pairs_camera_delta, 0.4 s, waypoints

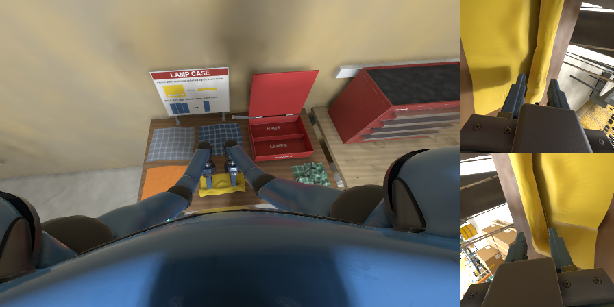R 20 168 896, 7 93 36, -8 -35 93, 36. L -119 180 890, 7 93 35, 7 35 -93, 36. Base. Head -6 63. Camera 920, 0 -45 -89

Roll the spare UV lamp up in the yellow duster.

R: position x=+5 y=-1 z=-6 rotation rx=+14.3 ry=-1.5 rz=+0.7 grip=+7 | L: position x=-4 y=-1 z=-7 rotation rx=+14.8 ry=-1.4 rz=+0.7 grip=+7 | base forward=+0 left=+0 turn_left=+0.0
